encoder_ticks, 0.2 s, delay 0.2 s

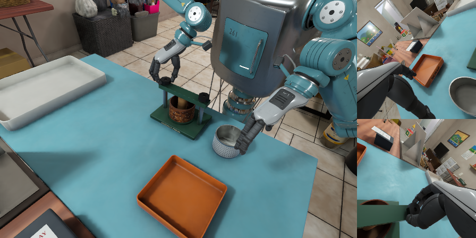R joints 110 14 -107 115 59 -92 123, 477 -40 149, 0 0 -100, 95 -32 0, 30, tips 16 25 124, 21 69 125, 4 69 125. L joints 23 42 4 136 41 -103 28, 446 319 166, 0 0 -100, -100 0 0, 96, tips 15 12 123, 21 -106 124, 4 -106 125. Torso joints 229. Base. Camera 806 447 517, -46 -56 -69, -80 59 6
3300,2208,829,3355,2724,999,3442,30,16,25,124,21,69,125,4,69,125,2310,2530,2095,3600,2515,879,2362,96,15,12,123,21,-106,124,4,-106,125,229,0,0,2048

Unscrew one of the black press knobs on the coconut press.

3325,2398,788,3431,2647,1402,2898,14,18,50,116,21,52,120,5,62,123,2311,2531,2096,3600,2515,878,2362,96,15,12,123,21,-106,124,4,-106,125,229,0,0,2048
